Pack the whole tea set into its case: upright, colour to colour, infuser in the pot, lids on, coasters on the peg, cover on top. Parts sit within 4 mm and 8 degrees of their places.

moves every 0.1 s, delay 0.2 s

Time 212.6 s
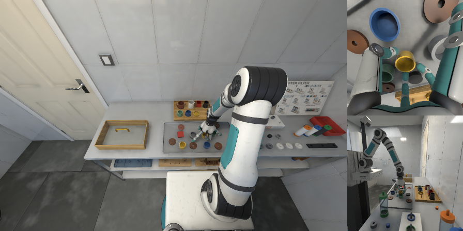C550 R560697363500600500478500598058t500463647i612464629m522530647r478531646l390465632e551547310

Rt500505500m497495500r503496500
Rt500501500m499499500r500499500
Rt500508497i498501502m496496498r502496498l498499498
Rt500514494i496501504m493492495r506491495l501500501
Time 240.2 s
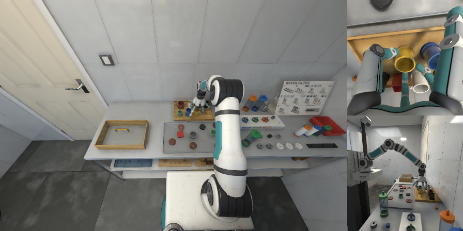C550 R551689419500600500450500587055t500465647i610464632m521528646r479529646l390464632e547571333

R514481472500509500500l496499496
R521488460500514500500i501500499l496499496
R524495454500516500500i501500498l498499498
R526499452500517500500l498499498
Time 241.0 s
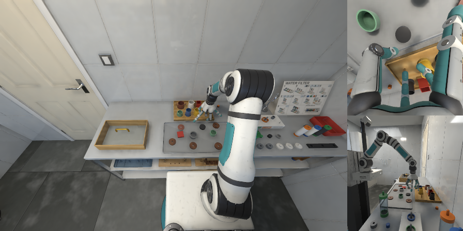C550 R564680393500600501480499598058t500463646i610464632m522530646r478530646l387463629e552552316

R523513456500515500500
R518515465499512500500
R511514478499507500500
R506511488500504499500
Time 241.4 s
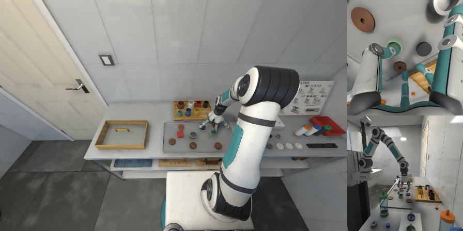C550 R574685373500600501504499600058t500463646i611464631m522530646r478530646l387464629e556546307

R502506494
R501503498
hold
hold
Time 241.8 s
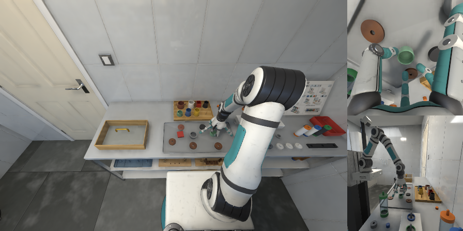C550 R577690367500600500512500599058t500463646i611464631m522530646r478530646l387464629e558546307

R500499499
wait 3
R499499499
hold
hold
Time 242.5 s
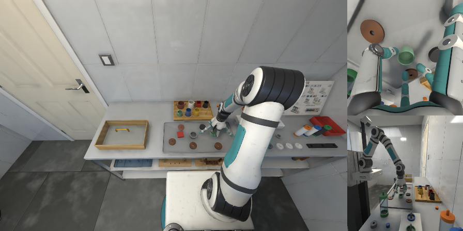C550 R577690367500600500512500599058t500463646i611464631m522530646r478530646l387464629e558547308

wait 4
R500505500
R499510500
R499512500
R500512499
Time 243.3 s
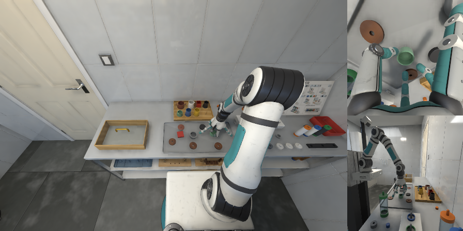C550 R577691367500600500512500599058t500463646i611464631m522530646r478530646l387464629e558547308

R501509499
R501506499
hold
R500500499
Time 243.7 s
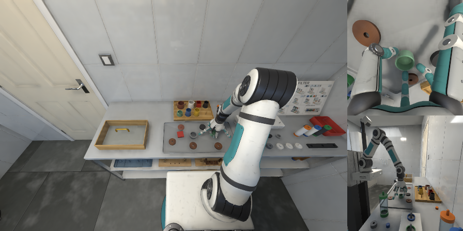C550 R577696367500600500512500599058t500463646i611464631m522530646r478530646l387464629e559550311

Rt500501500i502500498m499499500r501499500
Rt500505500m497496500r503496500
Rt500508500m495493500r505493500
Rt500507500i502499498m496494500r504494500
Rt500504499i502499498m498497499r502497499l501500501
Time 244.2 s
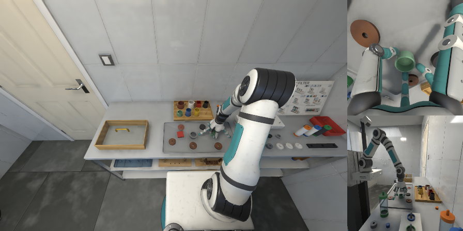C550 R577697367500600500512500599056t500464646i611464631m521529646r479529646l387464629e559550312

Rt500510496i499500501m495493497r505493497l505501504
Rt500515493i496501504m492489494r508489494l506502505
Rt500515493i493502506m492489494r508488494l506502505
Rt500515493i492502506m492489494l506502505
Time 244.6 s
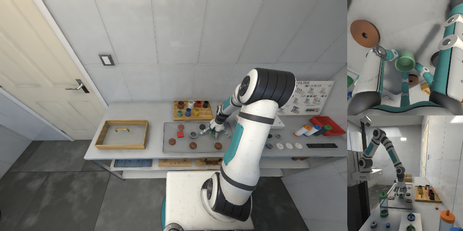C550 R577697367500600500512500599044t500470646i611464631m518525646r482525646l388464630e559550312

Ri494502505m492489495l506502505
Ri495501503r508489495l506502505
Ri495502503l506502504
R500497500i497501502l506502504
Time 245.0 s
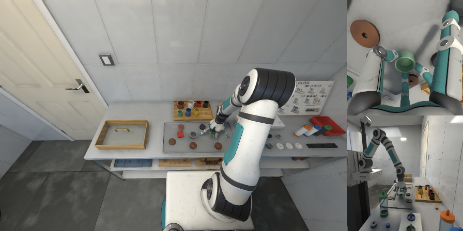C550 R577697367500600500512500599042t500471646i603467638m517524646r483524646l396466636e559550312

R497489502i495502503
R492479506i494502503l505501503
R482473513i496501502l504501502
R472472521500501501500i496501502
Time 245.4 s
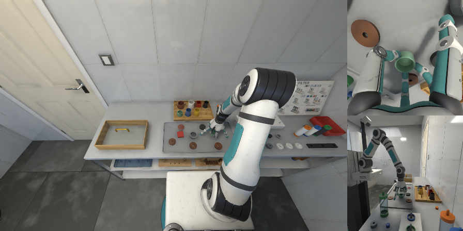C550 R576695368500600500512500599042t500471646i599468641m517524646r483524646l402468641e559549311

R465476527i496501502l502501501
R462480530500501500500l503501501
R461484531500501500500
R460487532
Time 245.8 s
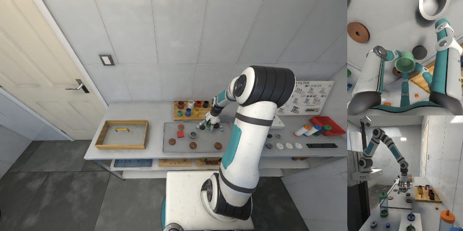C550 R565684377500600500513500599042t500471646i593470643m517524646r483524646l406469643e552546309

R460491532500501501500i498501501l503501501
R459493532500502501500
R459495532
R459497532501501500500
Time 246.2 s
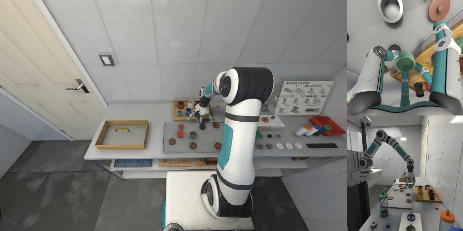C550 R548679391500600500514500599042t500471646i590471645m517524646r483524646l409470644e545550314

R460498532
R460499532500501501500
R462502530500501501500
R466506527
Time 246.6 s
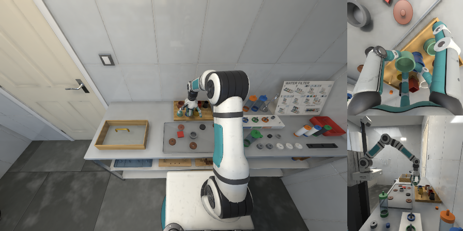C550 R530678406501600500516500599042t500471646i589471645m517524646r483524646l411471645e538557322

R476508519501501500500
R487509510
R495507504
R499504501
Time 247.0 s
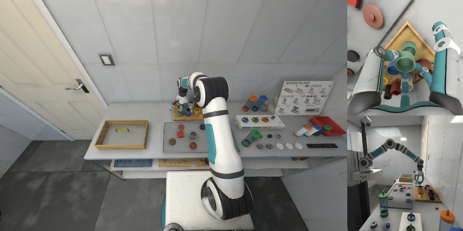C550 R516680417501600499518501598042t500471646i589471645m517524646r483524646l411471645e531568330

hold
R501500499
hold
hold
